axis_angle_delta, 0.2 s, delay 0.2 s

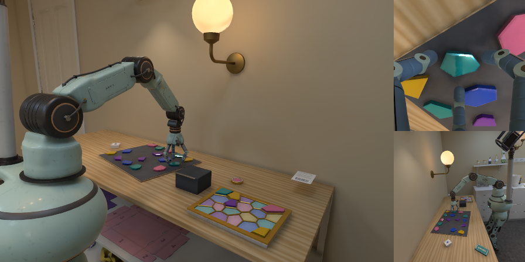R 619 90 43, 0 0 -100, -36 93 1, 67, tips 0 -42 146, 36 21 146, -36 21 147. Base. Camera -320 -722 493, 79 57 -23, 59 -81 2

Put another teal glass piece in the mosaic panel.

position: 0.1 0.0 -1.9; rotation: -0.61 -0.79 0.08 0.5; gripper: 5.4; thumb: 0.0 0.6 0.0; index: -0.5 -0.3 0.0; middle: 0.7 -0.4 0.0
base: 0.0 0.0 0.0
